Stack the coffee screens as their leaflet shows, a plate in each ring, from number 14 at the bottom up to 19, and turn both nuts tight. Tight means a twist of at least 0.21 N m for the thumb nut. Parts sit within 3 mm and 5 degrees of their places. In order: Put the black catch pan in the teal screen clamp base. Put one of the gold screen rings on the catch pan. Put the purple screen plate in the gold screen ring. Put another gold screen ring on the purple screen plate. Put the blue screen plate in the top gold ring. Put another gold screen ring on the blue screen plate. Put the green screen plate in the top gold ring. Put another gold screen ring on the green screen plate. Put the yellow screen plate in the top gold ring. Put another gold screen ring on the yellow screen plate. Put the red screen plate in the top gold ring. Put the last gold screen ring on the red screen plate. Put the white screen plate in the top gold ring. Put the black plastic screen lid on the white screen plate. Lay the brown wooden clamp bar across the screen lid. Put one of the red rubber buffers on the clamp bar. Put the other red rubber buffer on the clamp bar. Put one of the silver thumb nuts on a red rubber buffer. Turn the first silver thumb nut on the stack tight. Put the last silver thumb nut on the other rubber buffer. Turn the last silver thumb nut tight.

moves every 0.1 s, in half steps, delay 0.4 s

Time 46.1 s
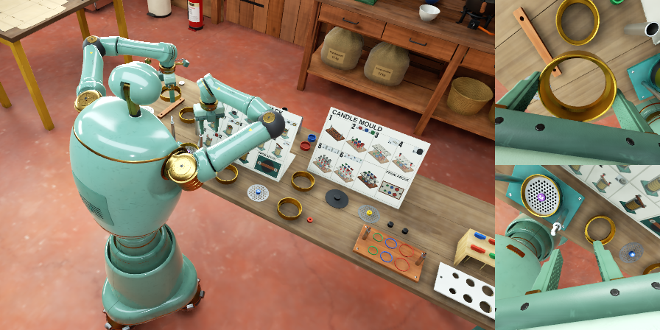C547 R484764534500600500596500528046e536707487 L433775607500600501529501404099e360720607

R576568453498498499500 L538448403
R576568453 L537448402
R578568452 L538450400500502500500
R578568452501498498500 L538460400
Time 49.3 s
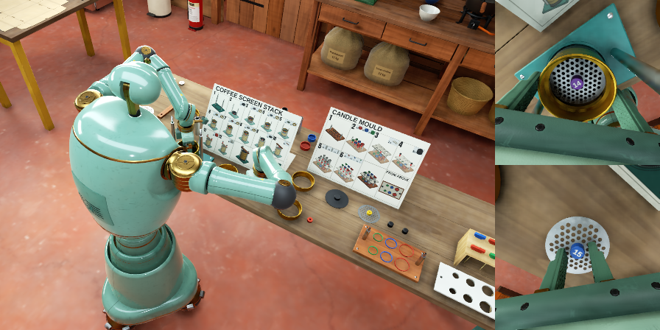C547 R535818505500600500595500531031e545736438 L457805550500600501526501403099e413723599

hold
hold
L498504499498498499514
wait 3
R497482500 L500484500
R496454502 L500458500
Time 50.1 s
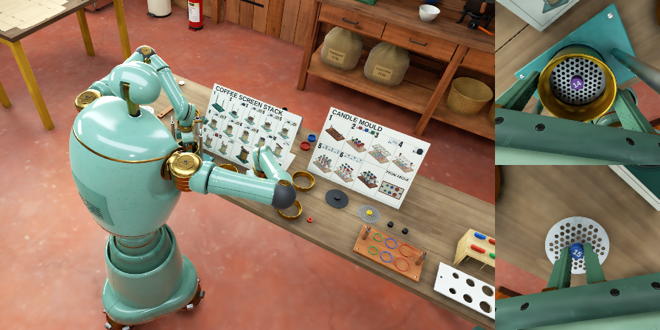C547 R535818505500600500595500531019e545736438 L457805550500600501527501404110e413723599

R488424506e498470493 L498430503
R479404511 L498408506
R467398520 L497404520
R455402525 L495412542
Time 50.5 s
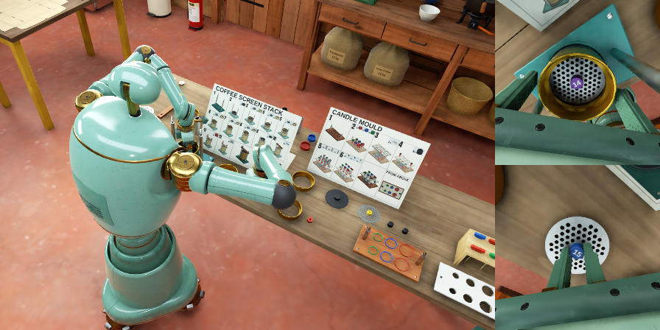C547 R535815505500600500595500531019e545736438 L457803550500600500527500404110e412722599

R443408534497502500500 L495436567500498503500
R433414539 L492466591e439508526
R427422541e502452565 L492496603500498500500e440530531
R421428545e499448573 L493516606500498500500
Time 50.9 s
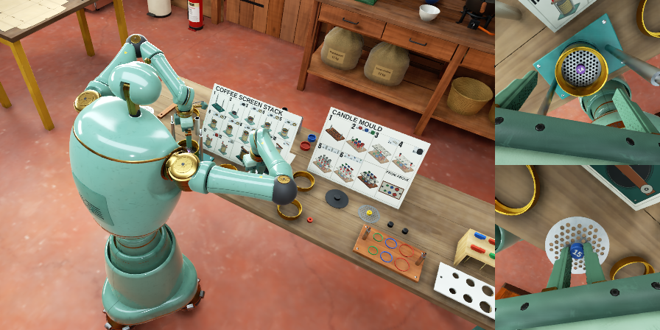C547 R530795508500600501595499531019e545730437 L457785553501600500527500404110e406710599

R416434548502502501500 L491526605
R412440550 L491530602503498500500
R412446550 L491532602
R409450553499502502500 L491534602502498501500
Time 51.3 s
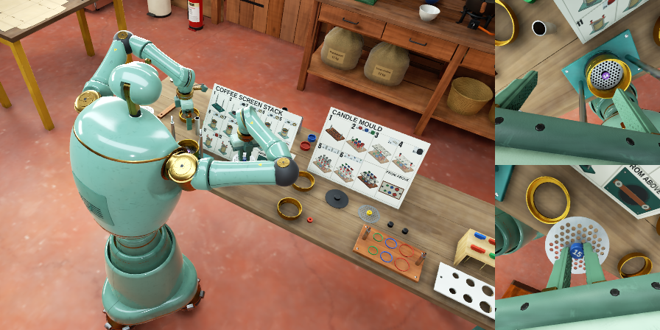C547 R516778516501600500595499530019e546721448 L455779572500600499528499404110e393710604

R407454554 L490538599502498501500
R408454552 L493544596
R407454554502502501500 L494556592503498500500
R407456554 L494566579
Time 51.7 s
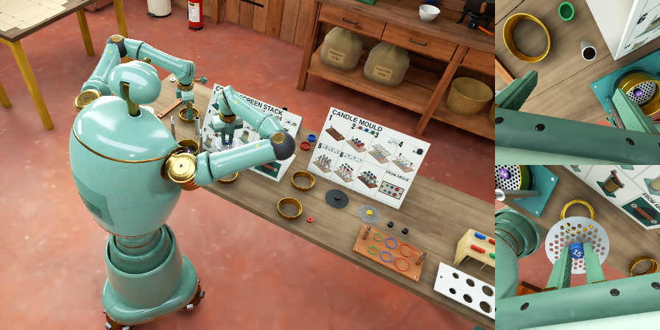C547 R500767525501600500596499530019e543711467 L453785591500600499529499404110e384718608

R407466554 L494570562503498500500
R408488552 L497562536
R418522545502502501500 L499546517
R441562533 L501520506501500498500
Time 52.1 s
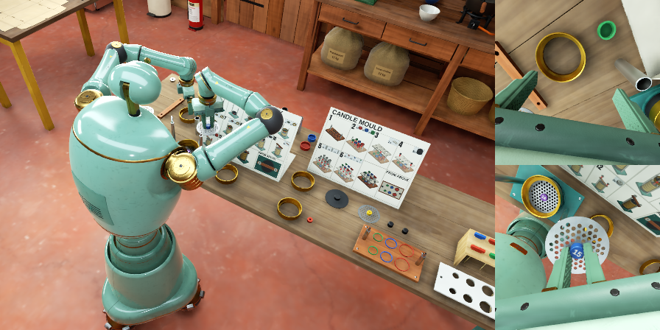C547 R481757536501600499596499528019e534703488 L451794612500600499530499405110e381726610

R464592520
R484608508
R494616501
R497616498
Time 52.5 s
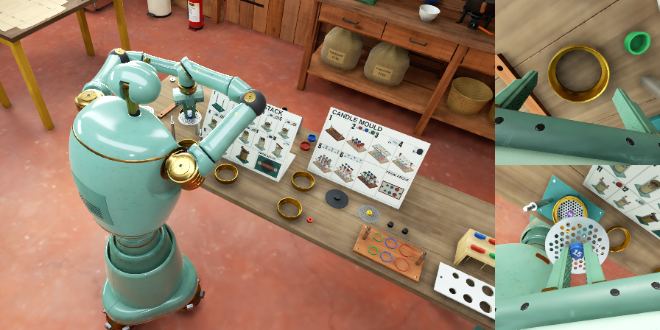C547 R460756547501600499596499527019e520700505 L450808622499600500531500405110e382735610

R497604498
R498584499
R498554499 L500500497
R498524499
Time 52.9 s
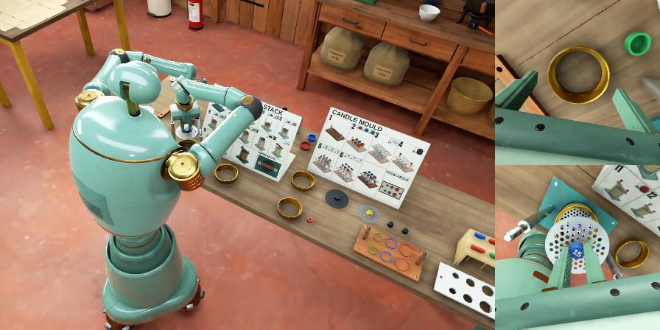C547 R457779549501600500596499527019e519713513 L450808621500600500531500405110e382735610

hold
hold
hold
hold
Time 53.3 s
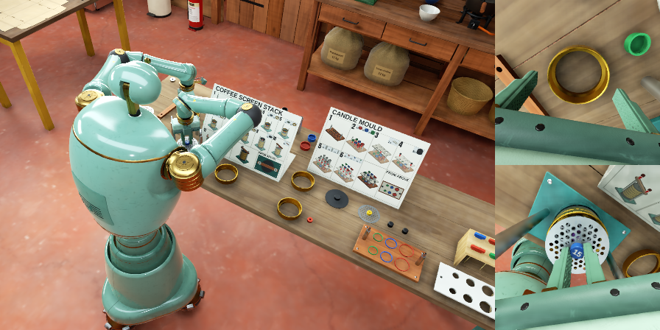C547 R457795549500600500596500527019e519724516 L450808621500600500531500405110e381735610

R500512497 L500520500
R500524497 L503540500
R500528497 L503546500
R501526498 L501538498
R498524499 L498522499
R498520499 L498508499
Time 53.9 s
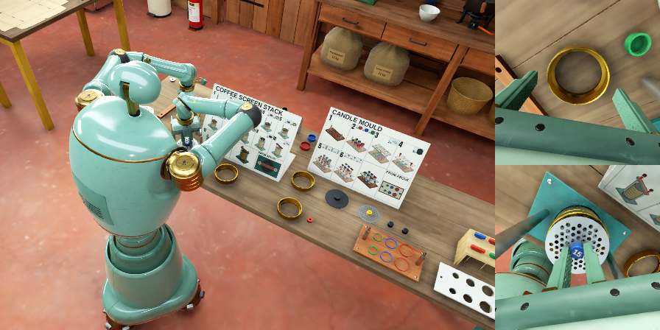C547 R457796549500600500596500527019e519725516 L450810621500600500531500405110e382736610

R500512500 L500502500
hold
hold
L498500499500500500460
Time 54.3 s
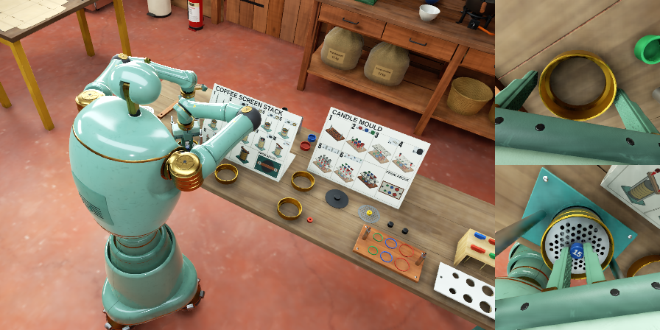C547 R457801549500600500596500527019e519728517 L451818621500600500531500405110e383741610

L498500499500500500460
L500498500500500500460
L500498500500500500490
L500498500500500500490
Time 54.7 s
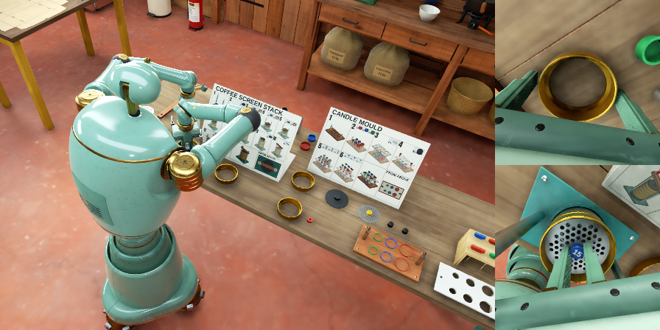C547 R457803549500600500596500527019e519729517 L451818621500600500531500405109e383741610

L500498500500500500490
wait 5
R501500498500500500521
hold
hold
R498498499
R498494499
